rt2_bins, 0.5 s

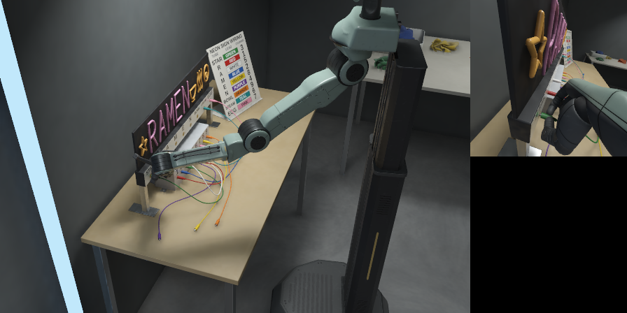R 772 126 1009, 41 -14 -90, -24 -97 4, 0, tips 21 44 128, 25 67 132, 8 54 76, -14 52 68. Base. Camera 230 1709 2305, 11 -80 -59, -99 -14 0

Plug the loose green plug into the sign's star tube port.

0 129 128 128 128 128 128 255 128 128 128 128 128 128 128 128 128 128 128 128 128 128 128
